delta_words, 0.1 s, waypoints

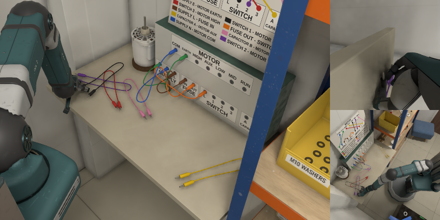R -312 915 1081, 49 66 56, -75 0 66, 12, tips 17 28 106, 17 66 108, 7 43 74. Base. Camera 1717, 1 70 72, 100 -1 0

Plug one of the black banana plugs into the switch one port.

R down 2 tipaway 0 close 7t501505500i500495500m500500500 B500500500
